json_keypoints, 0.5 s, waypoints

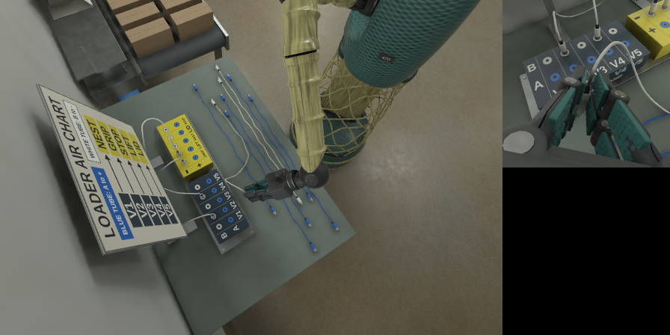R 910 -229 965, 44 -64 -64, -90 -31 -30, 12. Base. Camera 1116 -165 1809, -32 -12 -94, -45 89 4
{"arm": {"points": [857.2, -152.6, 1040.9, 924.0, -223.9, 969.4, 895.4, -233.9, 959.7]}, "base": [0.0, 0.0, 0.000]}

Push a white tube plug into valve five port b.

{"arm": {"points": [812.3, -260.9, 1006.1, 905.3, -332.3, 978.6, 891.2, -346.6, 975.5]}}
